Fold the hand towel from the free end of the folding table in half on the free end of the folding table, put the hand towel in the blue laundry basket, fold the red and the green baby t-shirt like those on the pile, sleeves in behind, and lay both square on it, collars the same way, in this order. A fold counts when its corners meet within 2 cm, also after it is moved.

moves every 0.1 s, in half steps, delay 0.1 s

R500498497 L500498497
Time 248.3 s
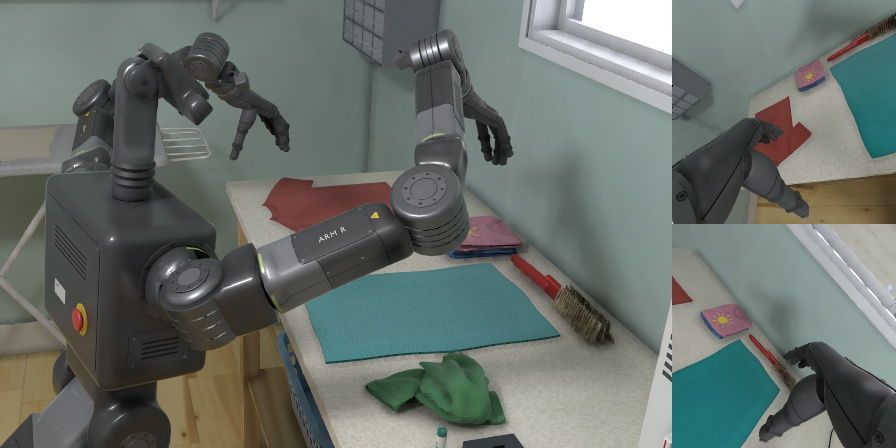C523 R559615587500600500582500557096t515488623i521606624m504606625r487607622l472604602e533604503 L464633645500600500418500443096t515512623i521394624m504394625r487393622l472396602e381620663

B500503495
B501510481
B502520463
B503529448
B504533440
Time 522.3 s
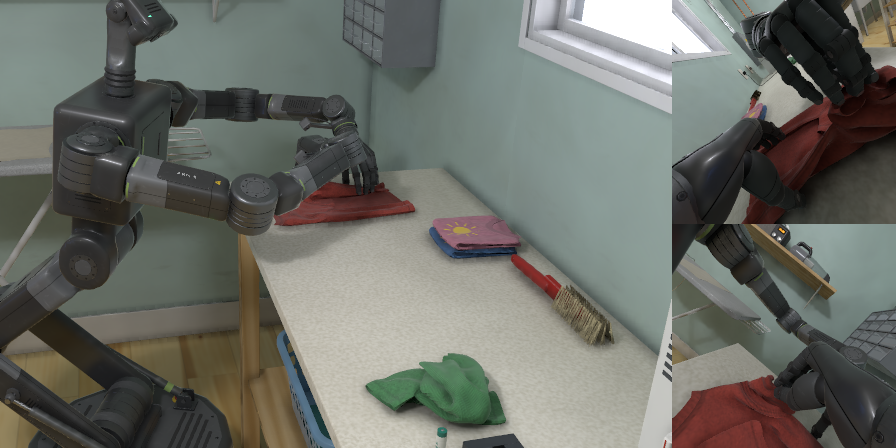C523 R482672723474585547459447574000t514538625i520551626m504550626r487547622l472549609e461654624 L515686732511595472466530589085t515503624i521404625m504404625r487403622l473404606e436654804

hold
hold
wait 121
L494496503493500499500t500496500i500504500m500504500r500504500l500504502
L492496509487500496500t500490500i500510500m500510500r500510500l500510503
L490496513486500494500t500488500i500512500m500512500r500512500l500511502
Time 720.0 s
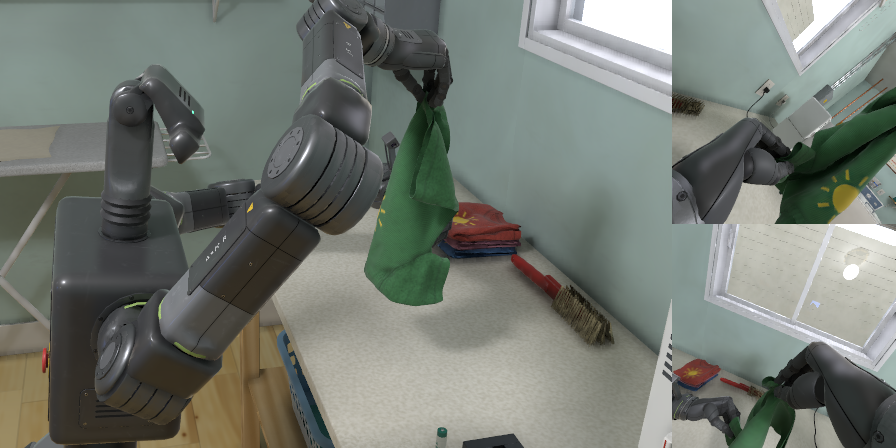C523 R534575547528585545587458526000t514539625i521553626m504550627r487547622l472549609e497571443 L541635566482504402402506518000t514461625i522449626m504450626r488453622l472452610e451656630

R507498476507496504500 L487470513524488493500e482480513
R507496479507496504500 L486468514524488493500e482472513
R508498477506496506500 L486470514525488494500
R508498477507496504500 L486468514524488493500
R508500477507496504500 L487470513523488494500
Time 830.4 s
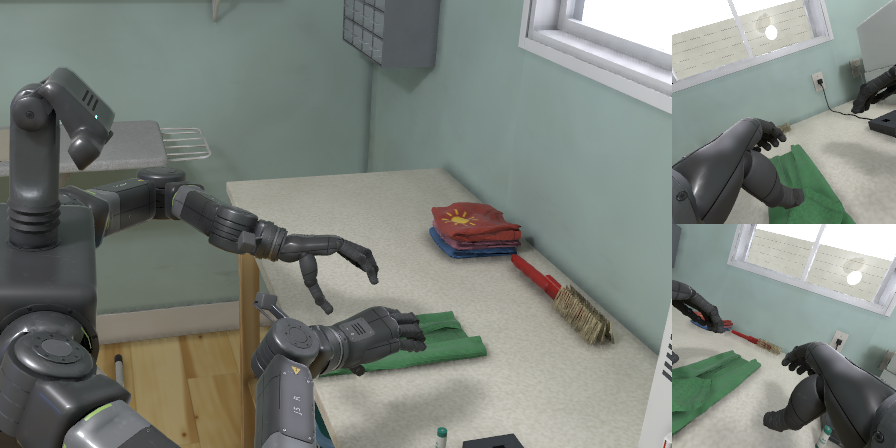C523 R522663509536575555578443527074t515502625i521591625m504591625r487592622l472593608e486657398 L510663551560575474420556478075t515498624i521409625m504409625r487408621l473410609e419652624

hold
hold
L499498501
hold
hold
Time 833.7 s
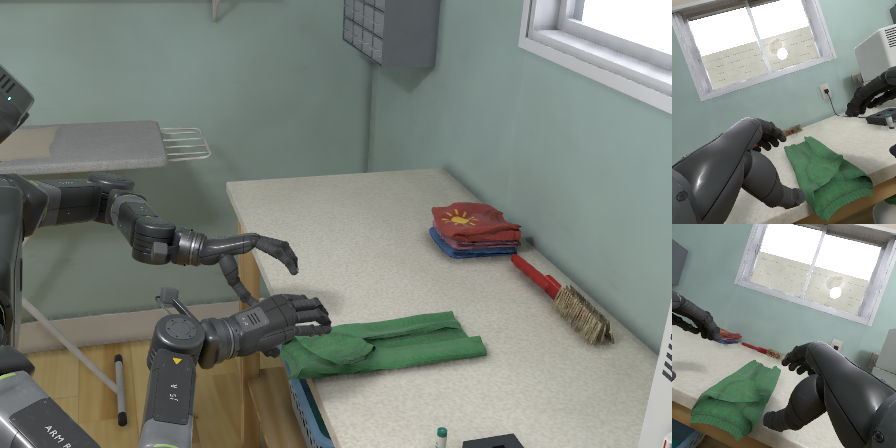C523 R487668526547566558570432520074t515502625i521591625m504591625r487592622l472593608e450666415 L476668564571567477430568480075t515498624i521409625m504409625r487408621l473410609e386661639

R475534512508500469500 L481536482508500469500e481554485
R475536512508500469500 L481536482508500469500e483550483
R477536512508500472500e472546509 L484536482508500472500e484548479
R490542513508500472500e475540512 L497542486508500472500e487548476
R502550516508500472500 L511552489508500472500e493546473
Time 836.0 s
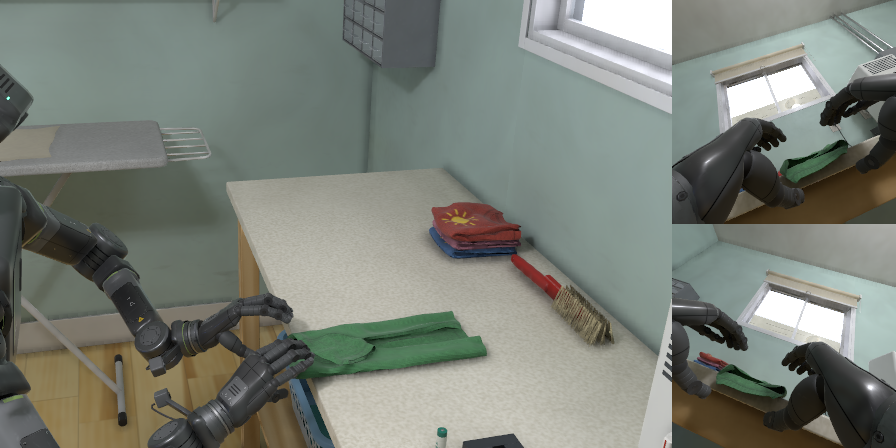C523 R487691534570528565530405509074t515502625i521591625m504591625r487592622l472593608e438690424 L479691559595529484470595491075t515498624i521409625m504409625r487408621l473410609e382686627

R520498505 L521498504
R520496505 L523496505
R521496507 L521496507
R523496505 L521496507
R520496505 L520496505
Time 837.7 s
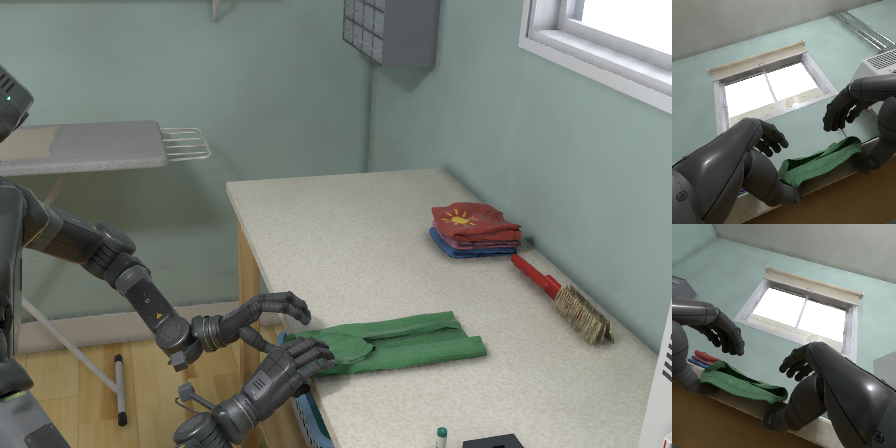C523 R495689537570528565530405509061t515502625i521577626m504578626r487577622l472579609e441689426 L487689561594529484470595491057t515492624i521421625m504421625r487421621l473419609e386684627

R499486499499500501500t500519498i500493499 L499486501500500500500t501481497i500509499m501505499r500503500l500503500
R503486500t500518498i500492499m500493499r500495500l500495500 L503484503499500501500t500483497i500508499m500507499r500505500l500505500
R506486500500500503500t499516497i500491499m500492499r500492500l500492500 L506484503t499487498i500507499m500507500r500506500l500506500
R507484501t499515498i500492500m500493500r500492500l500492500 L506484500499500501500t498507502i500496501m500501501r500499500l500499500
R508482500500502500500t497500500i500506501m500503501r500503500l500504500 L501486501500500503500r500497500
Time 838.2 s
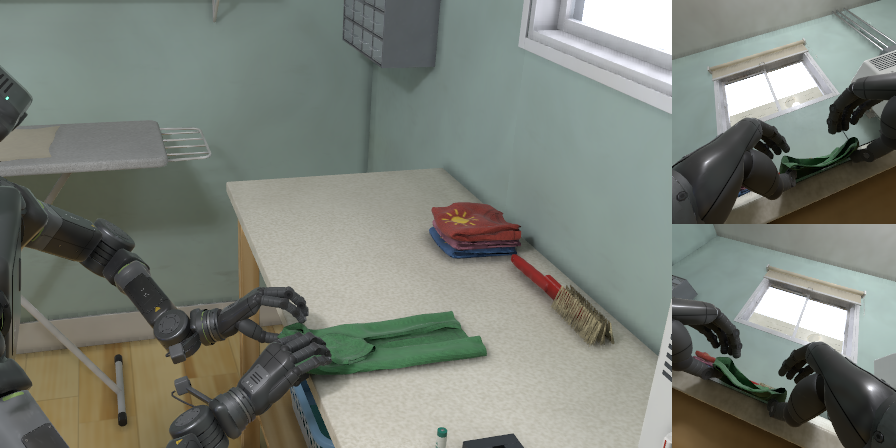C523 R494686536569531565532406510031t517522623i521566624m504570624r487570622l472572609e442687425 L487686561594530484469594491023t516468622i521433624m504428624r487428621l472427609e386682628

R503490500499500501500 L500488503500500503500i500494501
R499494499t499492502i500508501
R497496500
L497498497
hold
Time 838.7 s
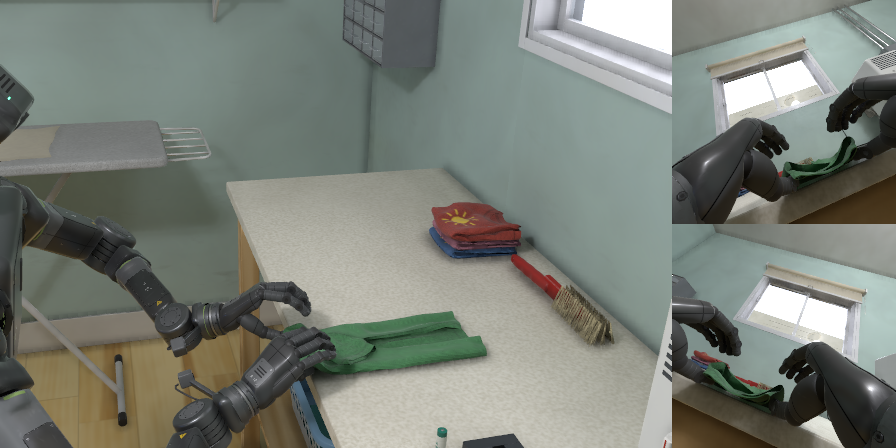C523 R495684536569531565533406510040t515520625i521574625m504574625r487574622l472577609e442687425 L487684562594531484467594490040t515480625i521426625m504426625r487425621l472423609e386682629

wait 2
Rt500504500i500497500m500498501r500496500l500498500 L500498500499500501500t500495500i500503500m500502500r500503500l500503500
R499500499500500503500t500507500i500495500m500496501r500494500l500496500 L500500500t500493500i500505500m500504500r500505500l500505500
R499500499499500504500i500495500m500495500r500494500l500496500 L500500500500500503500m500504500l500505500
R500500500499500504500t500506500i500495500m500494500r500494499l500496500 L499502499499500504500t500495500i500505500m500504500r500505500l500505500
R500500500499500504500t500505500i500495500m500494500r500494499l500495500e506494500 L497500500499500504500t500495500i500505500m500504500r500505500l500505500
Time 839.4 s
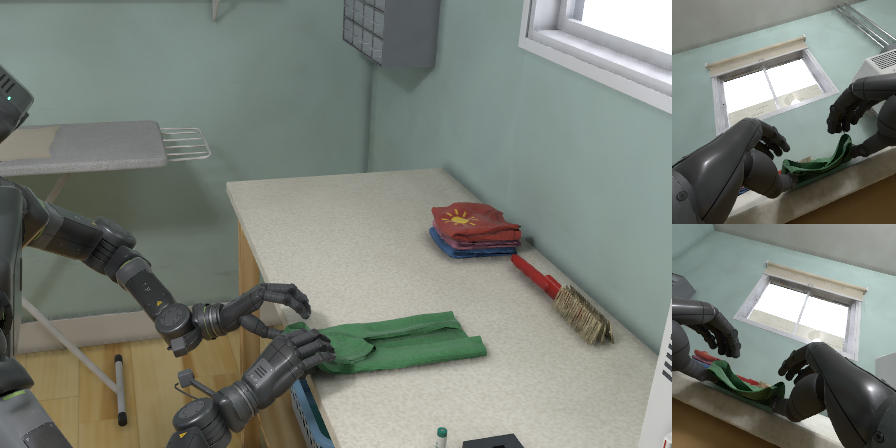C523 R495684536569533565534407510030t515525625i521570625m504571626r487569622l472574609e442687425 L488685561593532484466593490030t515475625i521430625m504429625r487429621l472428609e386682628

R500502500499500504500t500505500i500495500m500494500r500494500l500495500e506494500 L499500501499500504500t500495500i500505500m500504500r500505500l500505500
R499500499499500504500t500505500i500495500m500494500r500495500l500495500e503496500 L500500500499500504500t500496500i500505500m500504500r500505500l500505500
R499500499t500505500i500495500m500494500r500495500l500494500e503498500 L500500500499500504500t500495500i500505500m500504500r500505500l500505500
R500500500500500503500t500505500i500495500m500494500r500495500l500494500 L499500499500500503500t500495500i500505500m500504500r500505500l500505500
R500502500499500504500t500506500i500494500m500494500r500495500l501494500 L500502500500500503500t500495500i500505500m500504500r500505500l500505500
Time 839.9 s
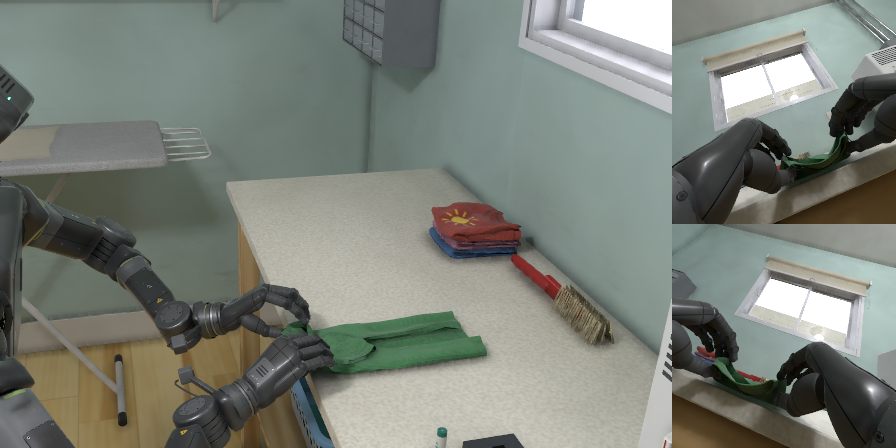C523 R495685536568536564538408511012t515534625i521561626m504560626r487559621l472564610e443686425 L488685562592536483462592488015t515467625i521439625m504436625r487438621l472436609e386681629

R500502500499500504500t500506500i500494500m500494500r500495500l501494500 L500500500499500504500t500495500i500505500m500504500r500505500l501505500
R499500499499500504500t500506500i500494500m500494500r500495500l500494500 L500500500499500504500t500495500i500505500m500504500r500505500l501505500
R499500499499500504500t500507499i500494499m500494499r500495500l500494500 L499500499499500504500t500495500i500506500m500505500r500505500l500505500
Rt500508499i500493499m500493499r500495500l500494500 L499500499500500503500t500494500i500506500m500505500r500505500l500505500
R500500500t500505499i500493499m500493499r500495500l500494500 L497500500500500503500t500493499i500507499m500505500r500505500l500505500
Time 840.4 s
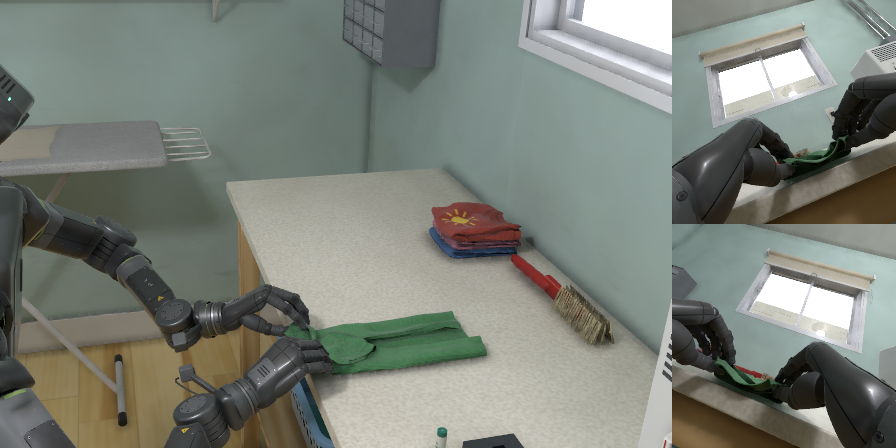C523 R496686536566539564541410512001t515538626i521555626m504553627r487551622l472555610e444685424 L488686562590539483459590488002t515461625i521445626m504443625r487446622l472444609e386681629

Rt500504498i500493498l500495499 L499498501t500492499i500508498m500505500r500505500l500505500
R497498500t500510497i499495498m500495497 Lt500496498i500505498m500506499r500505500l500504500
Rt500516496i499494498m501495497 Lm500506499
Rt500519495i499492497m501495497 Li499504499m500507499
Li499503499m500502499
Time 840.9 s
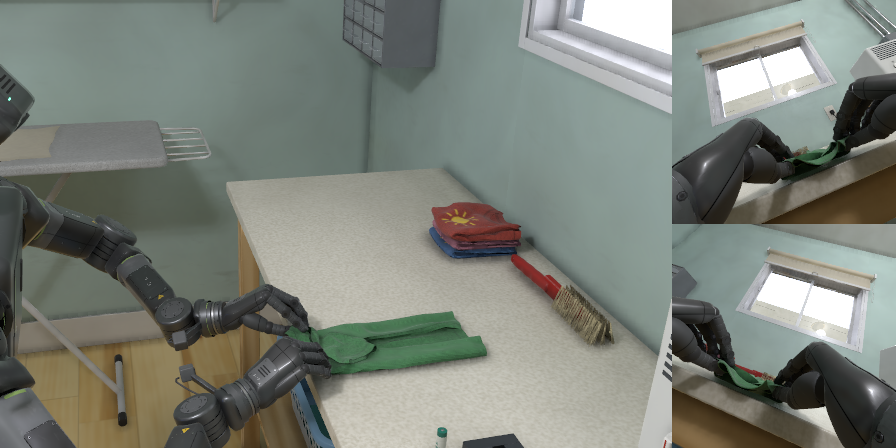C523 R496686536566539564542410513000t516538626i521553626m504551627r487547622l472549609e444685424 L488687562590540483458590488000t515463626i522448626m504448626r487453622l472451609e386681629

Lt501489497i499505498
Lt501484496i499507498m500502498
Lt501484495i499508497m500504498
hold
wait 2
Rt501521493i499488496m501492496 Lt502480493i499511496m501505497
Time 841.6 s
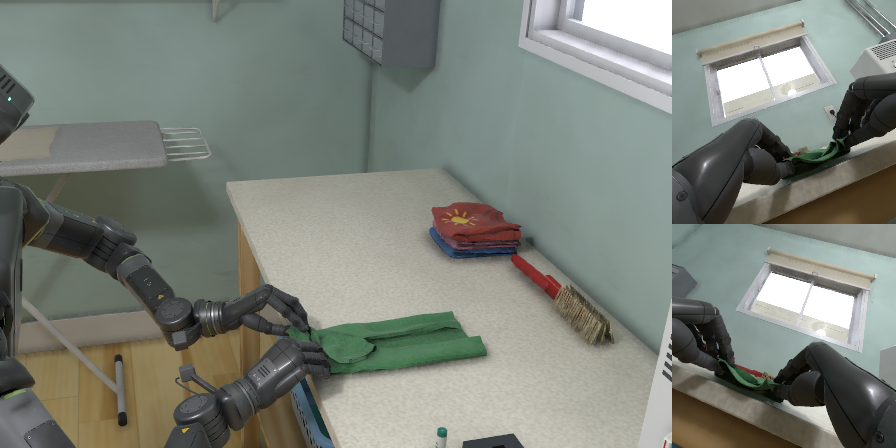C523 R496686536566539564542410513000t516539626i521554626m504552627r487547622l472549609e444685424 L488687562590540483458590488000t515461625i521447626m504448626r487453622l472451609e386681629

Rt501523491i499487495 Lt502478492i499512495m501506497
hold
Rt501524491
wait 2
R491486497499500504500 L491486497500500503500
R487474496497500509500 L484474496499500507500e502482510
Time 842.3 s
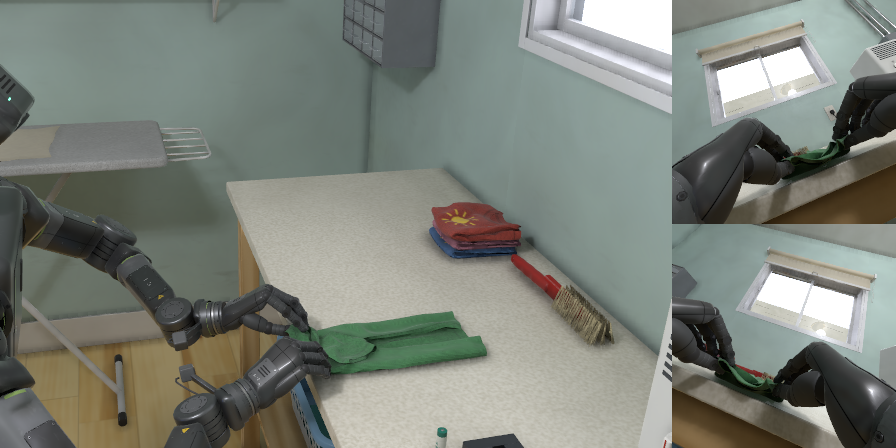C523 R496686536566539564542410513000t517539626i522554627m504552627r487547622l472549609e444685424 L488687562590540483458590488000t515461625i522447626m504448626r487453622l472451609e386681629

R484466493497500509500 L483466497497500509500e502476513
R484466493497500509500 L483468497496500510500e502478513
R483468495497500509500 L483468497497500509500e503482511
R483466495497500511500 L483468497499500510500e503480511
R483464495496500516500 L483466495496500516500e506474511
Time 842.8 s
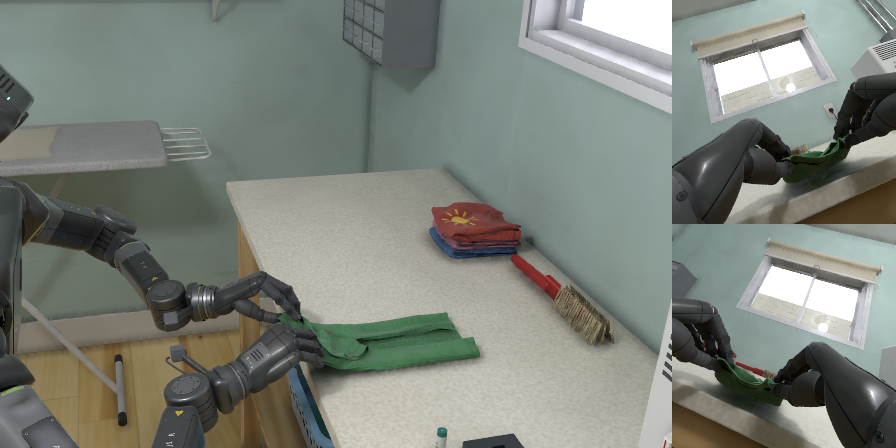C523 R492679535562547563549414515000t517539626i522554627m504551627r487547622l472549609e446680422 L484679561587547482451586486000t515461625i522447626m504448626r487453622l472451609e387675633

R482462493495500520500 L480464495495500520500e511468511
R480466495495500523500 L480464495493500521500
R480466495493500524500m500492496 L482464496493500524500
R480464495492500523500 L480464495493500524500
R480466495492500523500 L479466493495500523500
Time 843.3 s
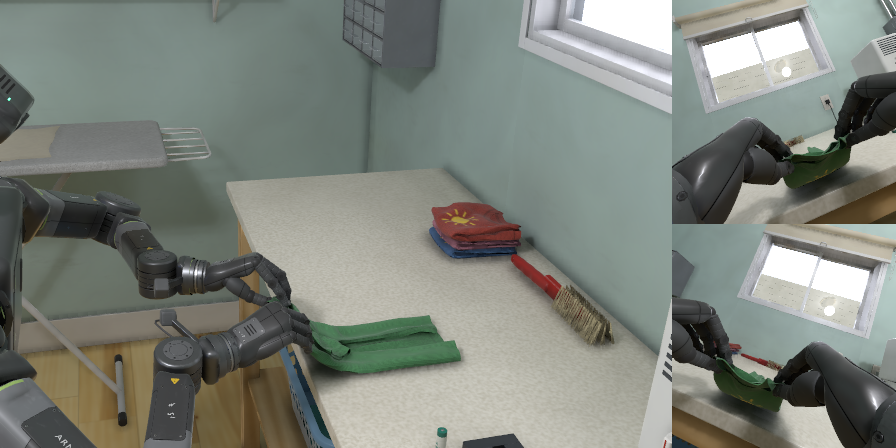C523 R488672534554559560563424518000t516540626i522554627m504550626r487547622l472549609e450673421 L480672560578559479437576481000t515461625i522447626m504448626r487453622l472451609e389668635

R480466495495500523500 L480466495495500523500
R480466495495500523500 L480466495493500524500
R480470495492500526500e523456508 L480470495492500526500
R480474495492500528500e523454511 L482474493493500527500
R482474496492500528500 L483474495493500527500
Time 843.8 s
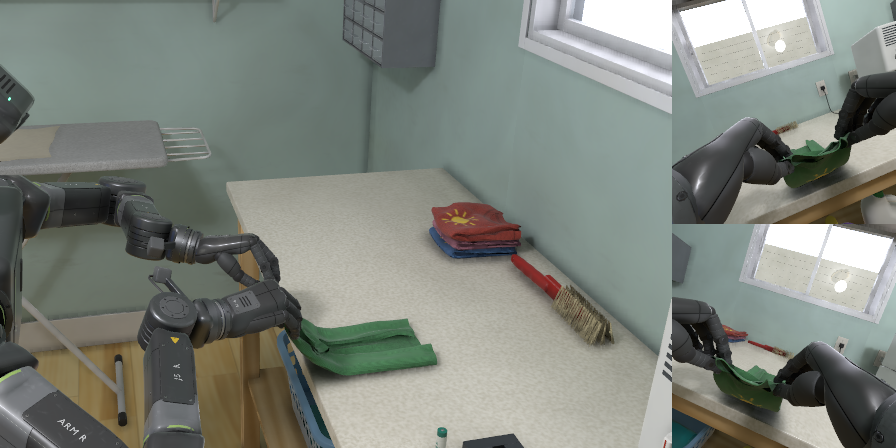C523 R482664532540573556577441523000t516540626i522554627m504549626r487547622l472549609e456664423 L474664558564573475423559477000t515461625i522447626m504448626r487453622l472451609e393659636

R482476496492500528500 L482476493492500528500e518456501
R483476495492500528500 L482476496492500528500
R483478495492500526500 L482478496493500527500
R487484496496500516500 L487484496495500517500
hold
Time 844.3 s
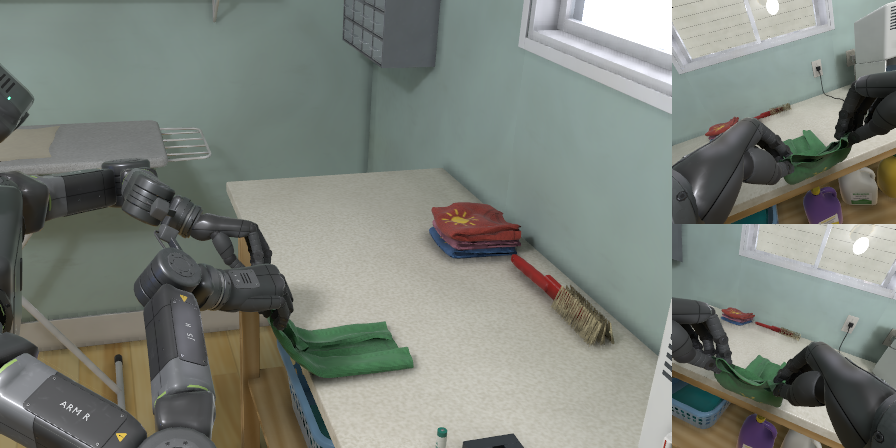C523 R477659530520584550589463526000t516540626i522554627m504549626r487547622l472549609e460654426 L469659557544584469411537473000t515461625i522447626m504448626r487453622l472451609e398649637

hold
R499498499500500500500
hold
hold
hold
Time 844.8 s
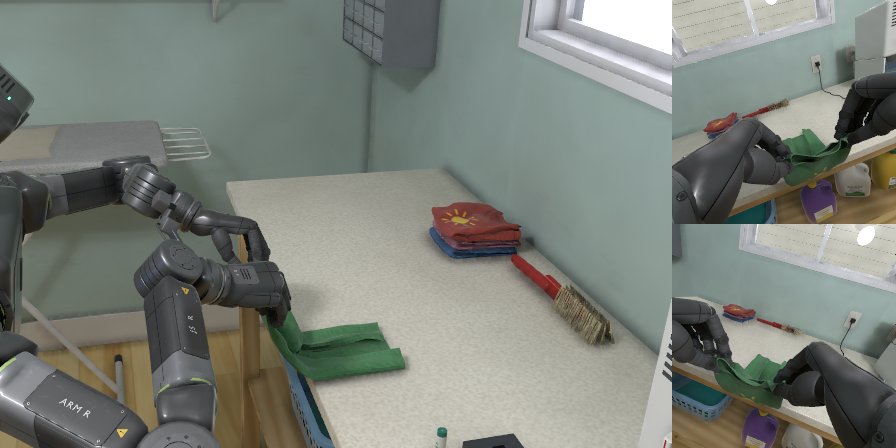C523 R477658530518585549590466527000t516540626i522554627m504549626r487547622l472549609e461653427 L469658556542585468410534473000t515461625i522447626m504448626r487453622l472451609e398648636

hold
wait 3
R487496493497500509500 L489494494499500507500
R480492489494500514500 L482492490497500514500
R494490494494500514500 L493490493497500514500
R514492503497500511500 L513494501497500511500
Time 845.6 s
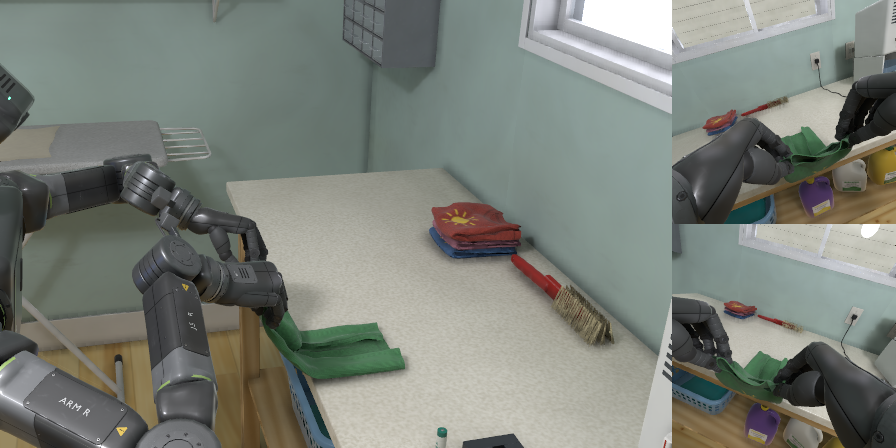C523 R474658529512587547592472527000t516540626i522554627m504549626r487547622l472549609e461651427 L467658555537587467408528473000t515461625i522447626m504448626r487453622l472451609e400646636

R524494507499500510500 L524494507496500510500
R526494508499500510500 L526492508496500510500
R524492507497500509500 L526492508497500509500
R524492507497500509500 L524494507497500509500
R526494505497500509500 L524496507497500509500
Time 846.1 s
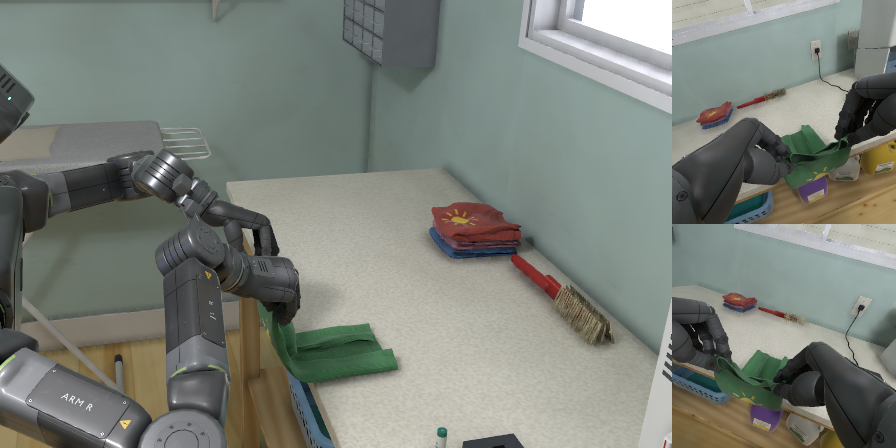C523 R481657531504589545594481528000t516540626i522554627m504549626r487547622l472549609e463650430 L473657557529589464406519472000t515461625i522447626m504448626r487453622l472451609e402645634

R526496505497500509500e506490508 L524496507497500509500
R524498507497500509500e506490508 L526496508497500509500
R524498507497500509500 L526496508497500509500
R526496508497500509500 L524496507497500509500
R526498508499500510500 L524498507499500510500e513490493
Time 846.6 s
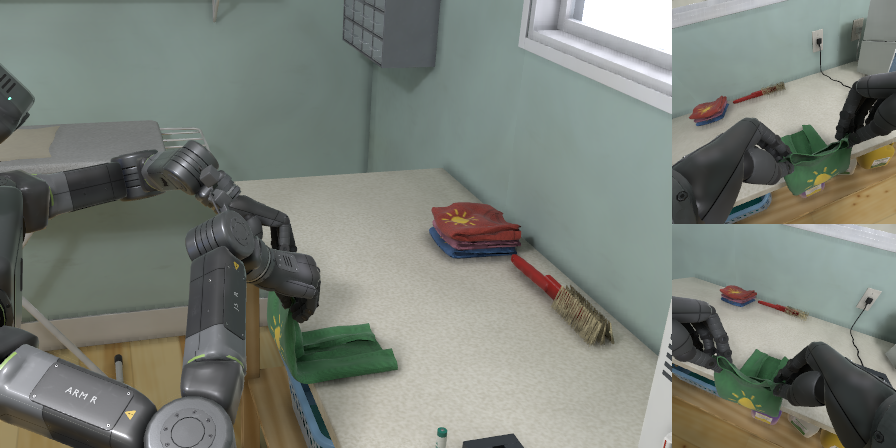C523 R487656532498590543595489528000t516540626i523554627m504549626r487547622l472549609e464648432 L479656559522590462405511472000t515461625i522447626m504448626r487453622l472451609e404644633

R527502507497500511500 L527502507497500511500e514490491
R530508507496500516500 L531508508496500516500
R531508508495502517500 L531510508496500518500
R531510508496502518500 L530510510496500518500
R528510508496500518500 L528510508495500517500
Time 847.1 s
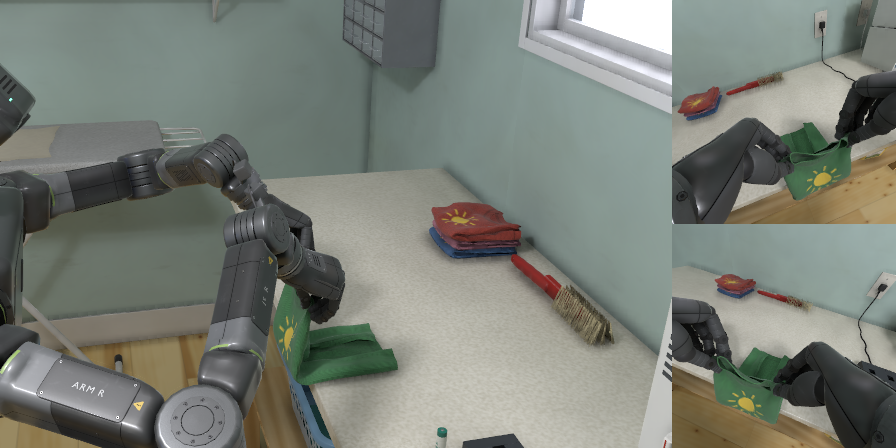C523 R495658535485591540596503528000t516540626i523554627m504549626r487547622l472549609e466647438 L487658561509591459404496472000t515461625i522447626m504448626r487453622l472451609e410642629

R530510507496500518500 L530510510495498517500
R531508508495500517500 L531510508496498518500
R531510508495500517500 L531510508496500518500
R528514508496500516500 L528514508496500516500
R524516507496500513500 L526516508496500513500
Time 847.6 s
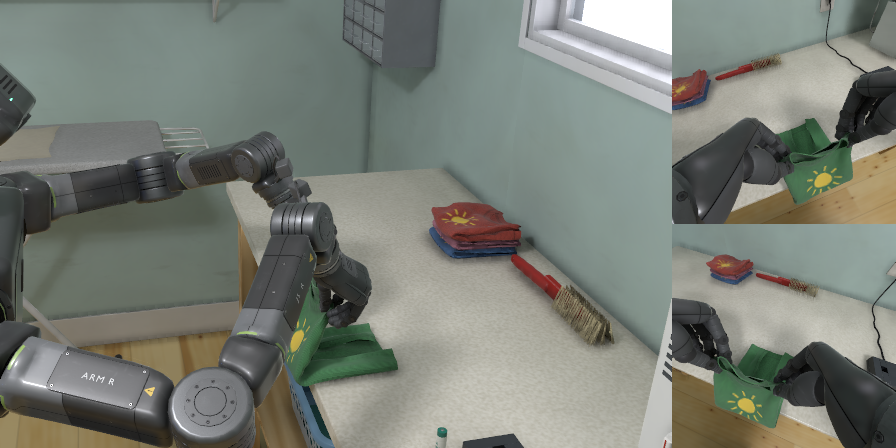C523 R503661537470589535594521528000t516540626i523554627m504549626r487547622l472549609e468646446 L495662563494589454406479472000t515461625i522447626m504448626r487453622l472451609e416642624

R524518507496500513500 L524518507496500513500
R524518507496500513500 L524518507496500513500
R524518507497500511500 L523518505497500511500
R523518505496502510500 L524518507497500511500
R523518505496502513500 L523518505497500511500
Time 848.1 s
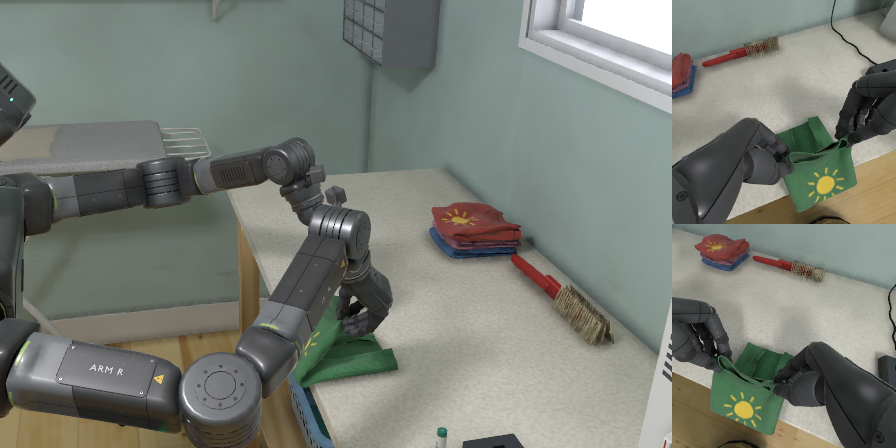C523 R509666539460586532591532527000t516541626i523554627m504549626r487547622l472549609e469646453 L501667565484586451409468473000t515461625i522447626m504448626r487453622l472451609e421643618

R521516507497500511500 L521516507497498511500
R513510504499500507500 L513510504
hold
L497496500500500500500
hold
